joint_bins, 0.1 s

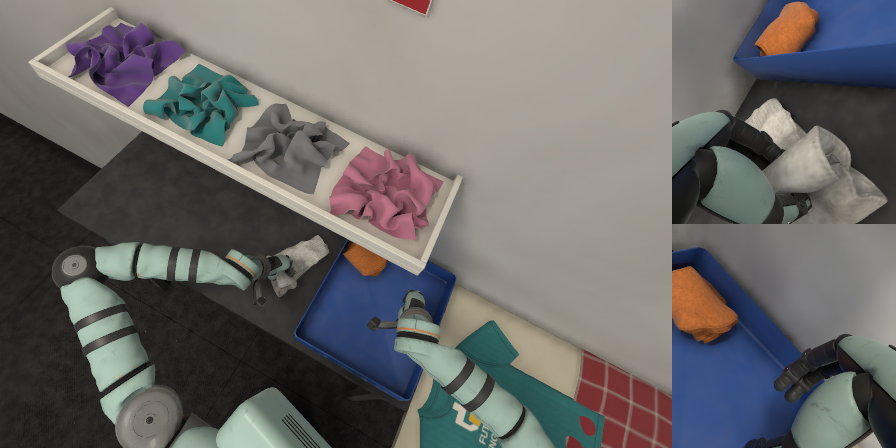R joints 124 67 -81 116 105 -95 108, 561 -113 952, 0 0 -100, 100 0 0, 43, tips 12 11 105, 17 67 105, 3 67 105. L joints 105 89 -85 129 85 -60 67, 526 204 843, 0 1 -100, -92 40 0, 11, tips 13 -29 103, 17 -52 104, 4 -53 104. Torso joints 101. Base. Camera 267 23 1776, 45 11 -89, 46 -88 12

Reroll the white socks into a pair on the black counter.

128 128 128 128 128 128 128 136 128 128 128 128 128 128 128 128 128 134 121 126 119 148 116 122 0 128 128 128 128 128 128 128 128 128 128 128 128 128
